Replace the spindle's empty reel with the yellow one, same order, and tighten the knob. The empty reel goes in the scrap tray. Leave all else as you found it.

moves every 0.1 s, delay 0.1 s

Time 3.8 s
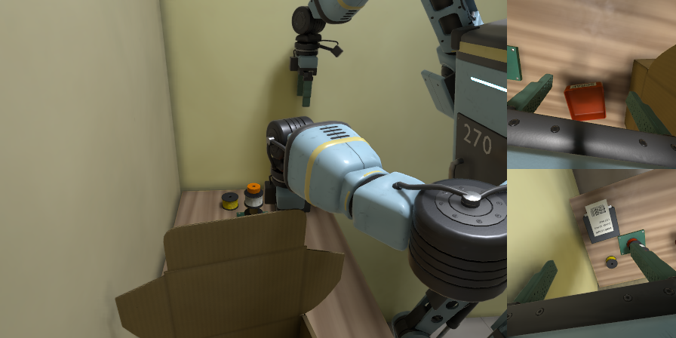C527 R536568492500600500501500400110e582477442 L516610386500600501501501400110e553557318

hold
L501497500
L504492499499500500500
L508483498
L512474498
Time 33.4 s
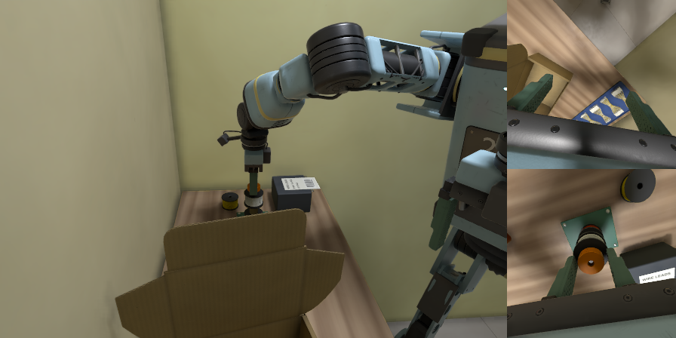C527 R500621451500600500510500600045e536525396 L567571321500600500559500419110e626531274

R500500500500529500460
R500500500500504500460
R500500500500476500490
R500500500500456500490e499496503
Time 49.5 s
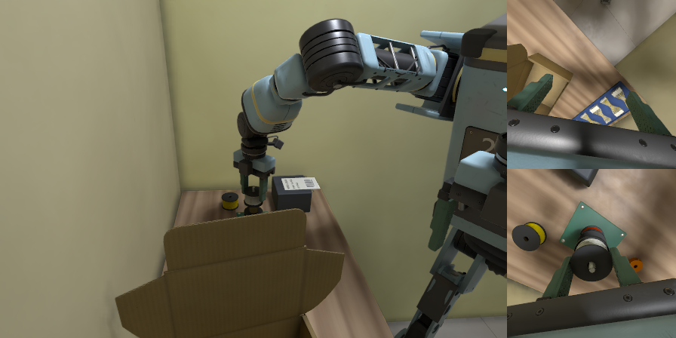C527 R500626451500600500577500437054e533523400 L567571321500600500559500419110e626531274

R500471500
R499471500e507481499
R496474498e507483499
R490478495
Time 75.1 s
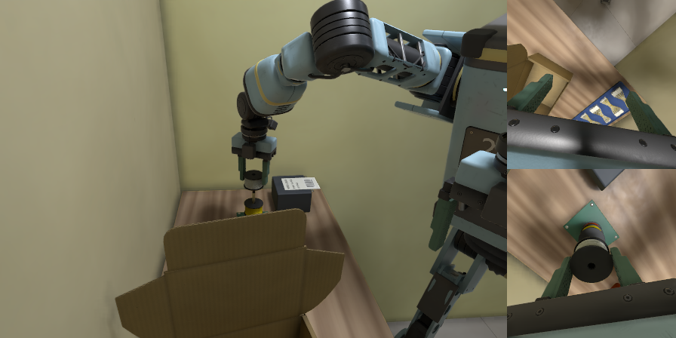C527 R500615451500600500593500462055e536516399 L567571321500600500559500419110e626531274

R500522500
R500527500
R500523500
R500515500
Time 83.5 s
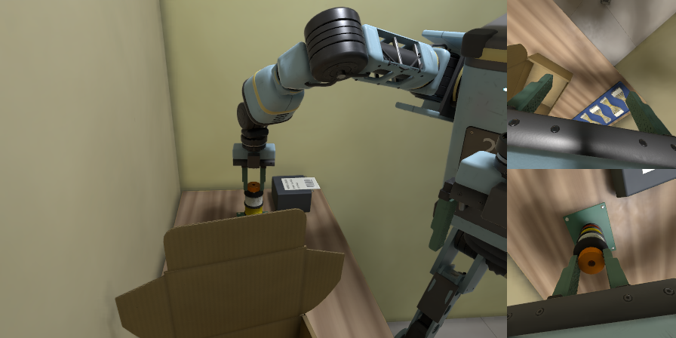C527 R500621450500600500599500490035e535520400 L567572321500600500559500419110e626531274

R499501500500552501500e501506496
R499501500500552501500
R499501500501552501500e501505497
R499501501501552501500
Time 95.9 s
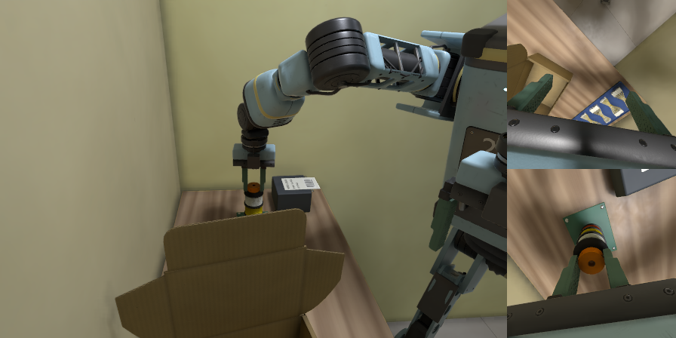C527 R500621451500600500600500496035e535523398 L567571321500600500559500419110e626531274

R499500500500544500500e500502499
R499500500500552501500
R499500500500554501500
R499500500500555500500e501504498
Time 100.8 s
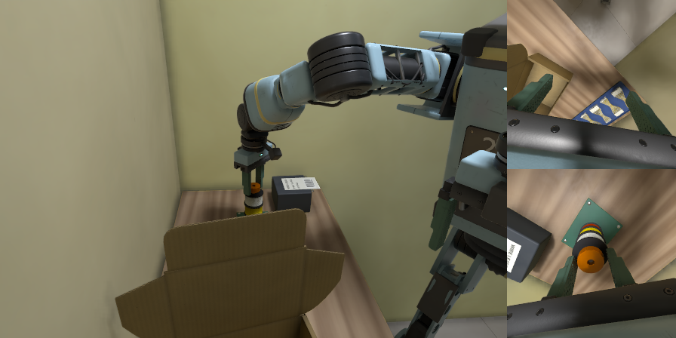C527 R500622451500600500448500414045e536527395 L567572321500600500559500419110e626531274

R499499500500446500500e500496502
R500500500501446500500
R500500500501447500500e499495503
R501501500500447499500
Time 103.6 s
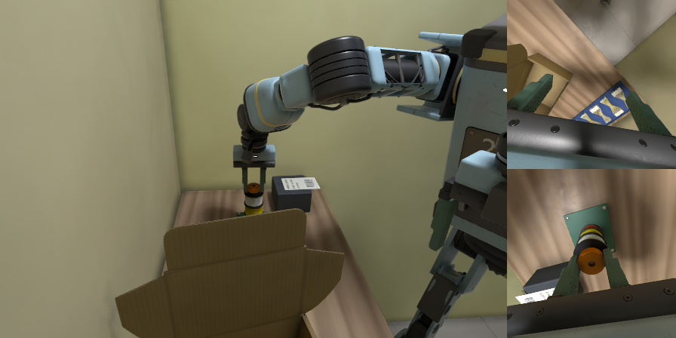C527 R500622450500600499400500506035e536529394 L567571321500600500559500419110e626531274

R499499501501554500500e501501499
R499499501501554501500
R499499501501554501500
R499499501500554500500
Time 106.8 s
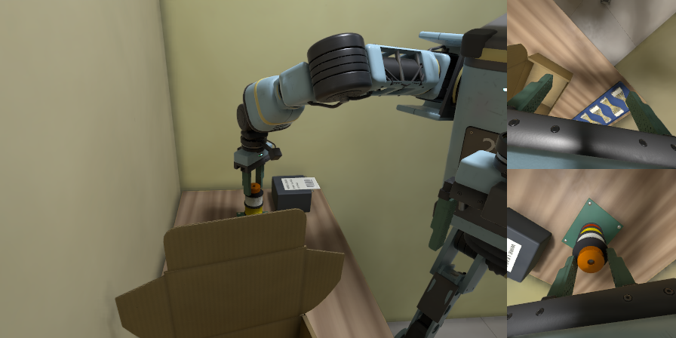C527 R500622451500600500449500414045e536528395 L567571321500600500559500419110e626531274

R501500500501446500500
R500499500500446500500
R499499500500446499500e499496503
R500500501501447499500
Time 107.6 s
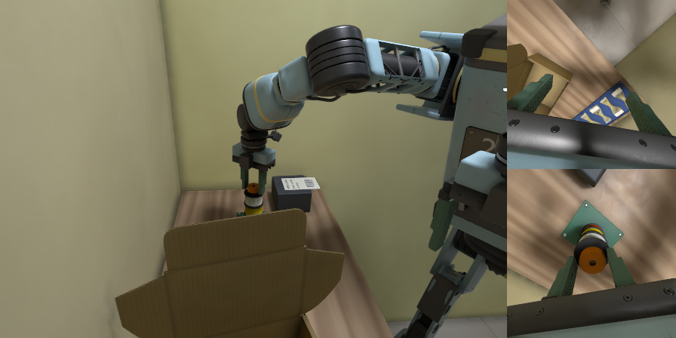C527 R500622451500600500583500444045e535525397 L567571321500600500559500419110e626531274

R500500500500471500460
R500500500500496500460
R499500500500524500465e500500500
R499500500500544500500
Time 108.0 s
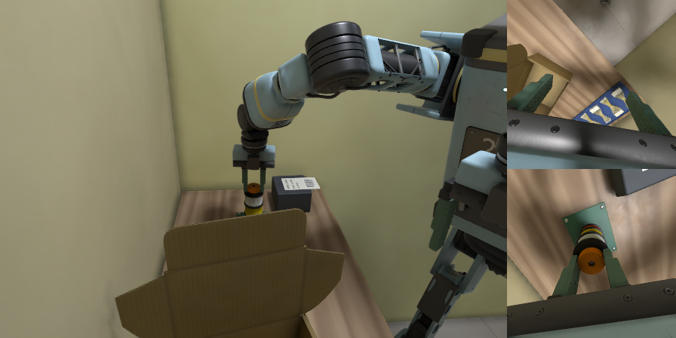C527 R500622451500600500600500494035e535524397 L567571321500600500559500419110e626531274

R499500500500553501500
R499500500500555501500e501503498
R499500500500555500500
R498500500500555500500
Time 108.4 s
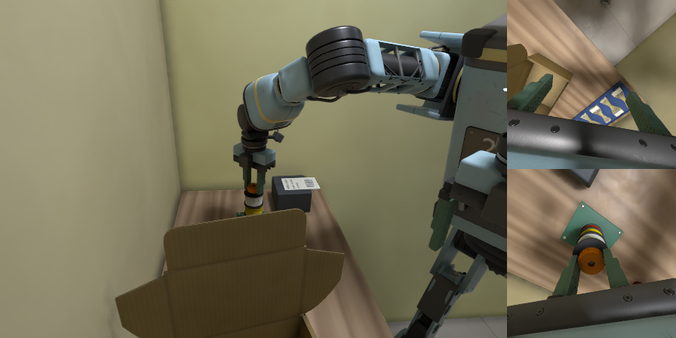C527 R500622450500600500571499430035e535526396 L567571321500600500559500419110e626531274

R498500500500554501500e501502498
R498500500500554501500
R498500501500554501500
R498500501500554501500e500502498
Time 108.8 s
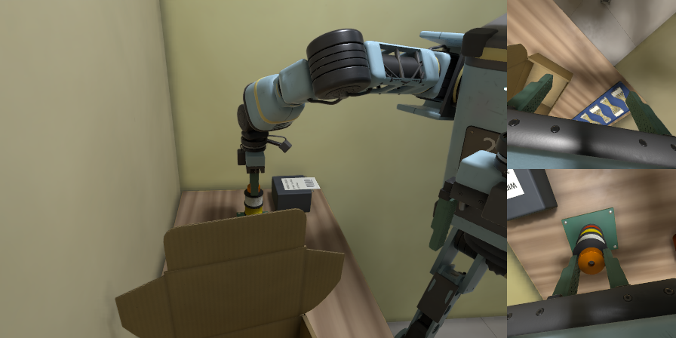C527 R500622450500600500498500400035e536527396 L567571321500600500559500419110e626531274

R498500501500554501500
R498500501500554501500
R498500501500554501500e501501499
R498500501501555501500
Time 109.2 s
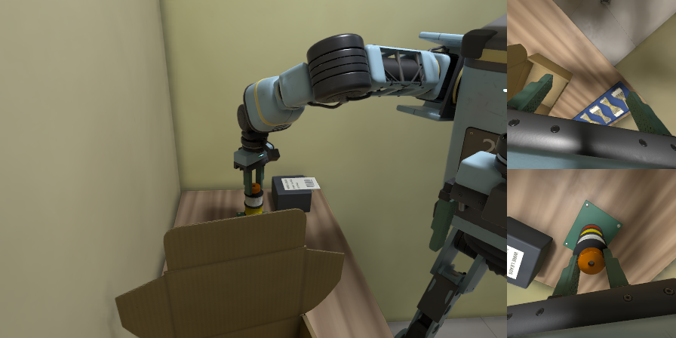C527 R500622450500600499426500432035e536529395 L567571321500600500559500419110e626532274

R498500501501554501500
R498500501500554501500e500500499
R499500501500554501500
R499500501501553501500
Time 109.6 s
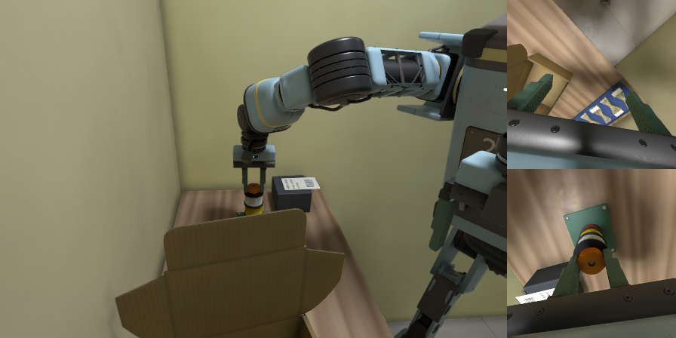C527 R500622450500600499400500497035e536529394 L567571321500600500559500419110e626532274

R499499501501543501500
R499499501501532501500e500499501
R499499501501527500500
R499499501501527500500
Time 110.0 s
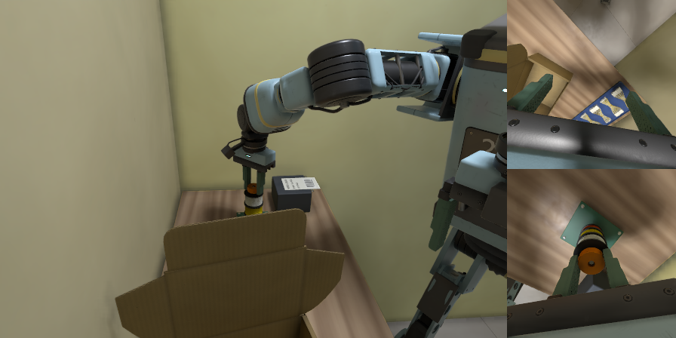C527 R500622450500600499425501566035e536530394 L567571321500600500559500419110e626532274

R499499501501527501500
R499499501500525501500
R499499501500516501500
hold
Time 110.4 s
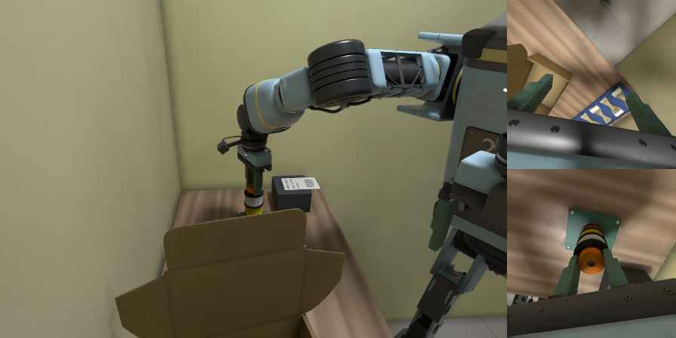C527 R500622450500600499455501590035e536530394 L567571321500600500559500419110e626531274

hold
R499499501501507500500
R499499501501514500500
R499499501501517500500e500498501
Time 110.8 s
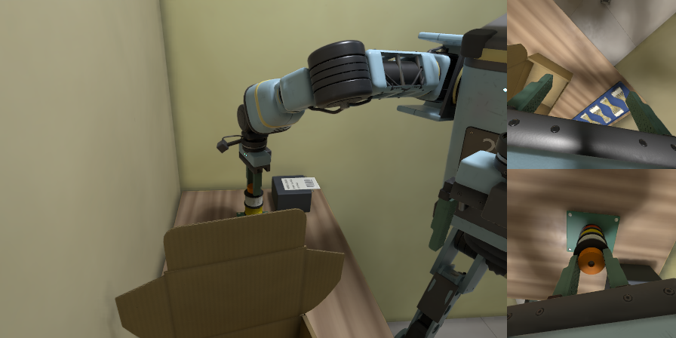C527 R500622450500600499463501593035e536531394 L567571321500600500559500419110e626531274

R499499501500516501500
R499499501500511501500
hold
hold
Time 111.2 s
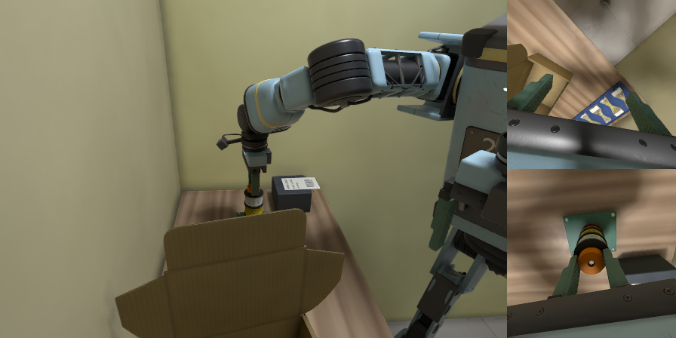C527 R500622450500600499482501598035e536530394 L567571321500600500559500419110e626531274

R499499501501502500515
hold
hold
hold
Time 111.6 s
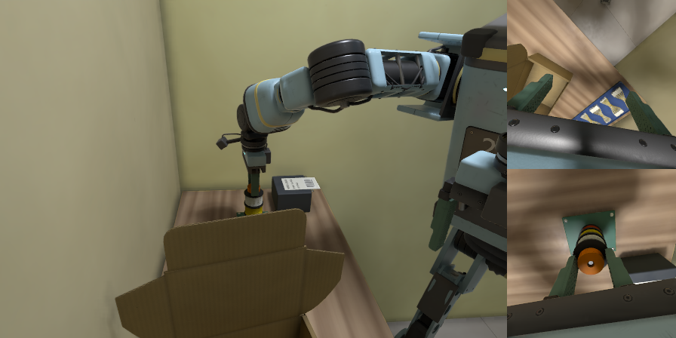C527 R500622451500600500483500599048e536530394 L567571321500600500559500419110e626531274

R500499499500500500540
R500493499500500500540
R500485500500500500540
R501471500500500500532
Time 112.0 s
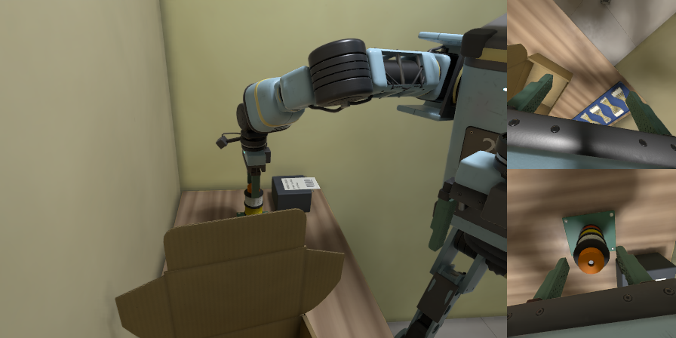C527 R500621451500600500484500599078e537529393 L567572321500600500559500419110e626531274

R501460500
R500455499e509472498
R500457500
R500466500
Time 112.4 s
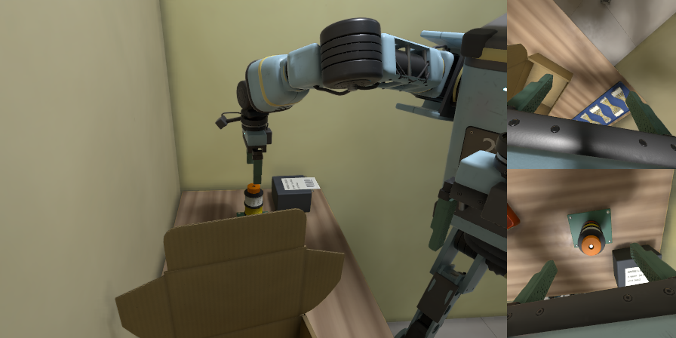C527 R500605450500600500484500599110e540520392 L567571321500600500559500419110e626531274

R500479500
R500490500
hold
hold
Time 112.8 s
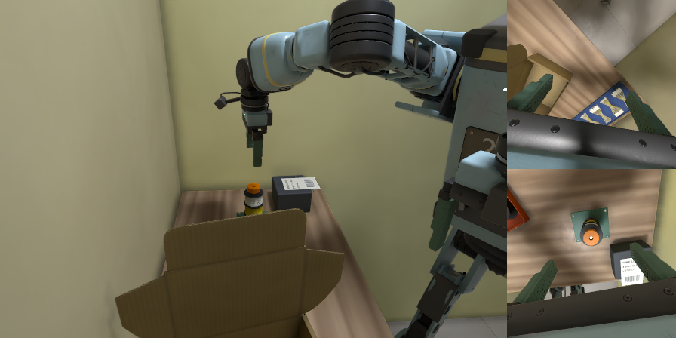C527 R500595451500600501484499599110e542515391 L567571321500600500559500419110e626531274

hold
hold
hold
hold
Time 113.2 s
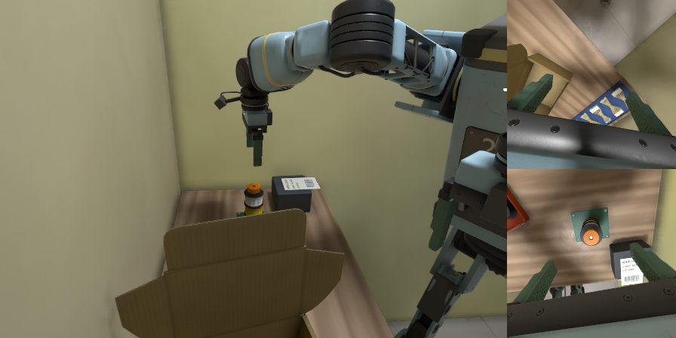C527 R500595451500600500484500599110e542515391 L567571321500600500559500419110e626531274

hold
hold
hold
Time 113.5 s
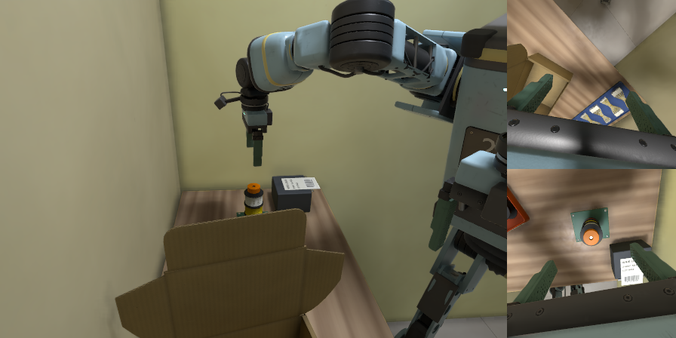C527 R500595451500600500484500599110e542515391 L567571321500600500559500419110e626531274

hold
hold
hold
hold
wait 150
done
